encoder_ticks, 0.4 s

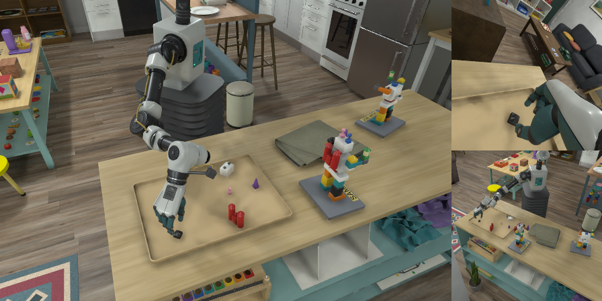R joints 28 55 71 16 -87 67, 426 -711 63, 0 0 -100, 8 -100 0, 23, tips 15 20 124, 15 73 126, 7 43 74, -10 40 66, -21 39 60. Torso joints 262. Base. Camera 846 -1188 833, -36 70 -62, 89 46 -1
2372,2678,2861,2232,1058,2813,23,15,20,124,15,73,126,7,43,74,-10,40,66,-21,39,60,262,0,0,2048

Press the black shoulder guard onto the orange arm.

2363,2673,2852,2230,1072,2816,23,15,20,124,15,74,126,7,43,73,-10,40,66,-21,39,60,262,0,0,2048
